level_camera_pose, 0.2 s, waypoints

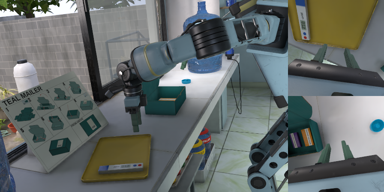R 187 363 1563, -32 94 11, 34 1 94, 34. L -72 417 935, 0 100 0, 13 0 99, 53. Base. Camera 524, -4 31 95, 99 11 0
R547591641468594511534501594034 L482604484500600500513500599053 B500500500

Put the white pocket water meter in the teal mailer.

L477605471500600500510500600053
